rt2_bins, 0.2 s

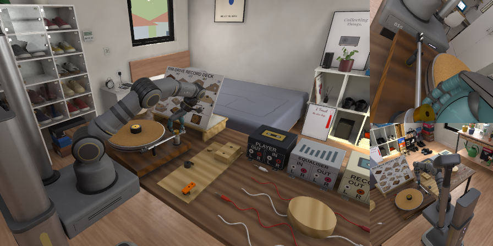R 472 -16 906, 0 0 -100, -82 58 0, 21, tips 13 22 105, 18 55 106, 3 55 105. Base. Camera -203 -683 1417, 67 60 -44, 66 -75 -2

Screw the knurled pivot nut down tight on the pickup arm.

0 128 129 128 127 127 72 193 129 129 127 128 127 127 128 128 128 128 128 128
